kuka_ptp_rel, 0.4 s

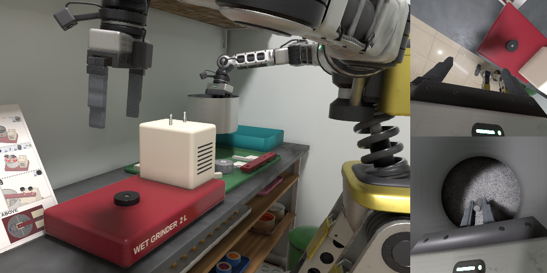R joints 102 72 -112 74 -69 73 -59, 477 -470 186, 16 24 -96, 83 -56 0, 16. L joints 96 69 -82 108 -88 98 45, 422 330 280, 10 1 -100, 10 -100 0, 110. Torso joints 416. Base. Camera 151 768 348, 27 -94 -20, -96 -28 3

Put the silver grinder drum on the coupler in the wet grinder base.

R: PTP_REL {A1 4.00, A2 2.02, A3 3.79, A4 15.65, A5 -1.62, A6 6.52, A7 0.78}
R: GRIP(0.0)
